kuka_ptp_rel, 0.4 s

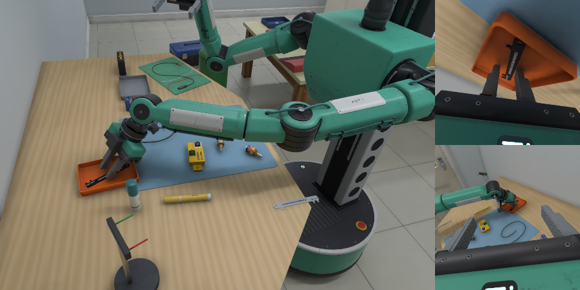R joints 47 41 9 114 -95 84 -7, 582 -326 317, 68 69 -24, 72 -70 0, 110. L joints 86 -5 -82 33 -123 61 -118, 900 -18 25, 60 -2 -80, -24 95 -20, 26. Torso joints 458. Camera 944 648 648, -38 -66 -65, -89 45 5

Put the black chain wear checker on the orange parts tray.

R: PTP_REL {A1 0.23, A2 0.05, A3 -0.07, A4 -0.01, A5 0.03, A6 0.07, A7 0.14}
L: PTP_REL {A1 2.83, A2 3.36, A3 2.89, A4 7.91, A5 -0.90, A6 6.11, A7 2.20}
L: GRIP(63.7)
SET_torso({t1 -1.2})
